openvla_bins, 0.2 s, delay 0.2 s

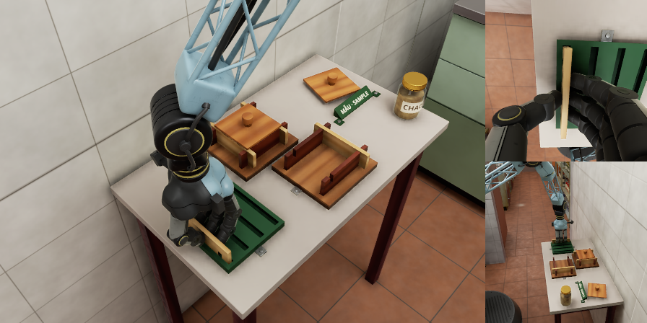R -70 127 879, 6 66 75, 72 -55 43, 4, tips 0 -16 175, 30 11 178, 0 11 178, -30 11 178. Camera 766, -3 -69 -73

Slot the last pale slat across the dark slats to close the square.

141 112 126 128 128 128 0 128 128 128 128 128 128 128 128 128 128 128 128
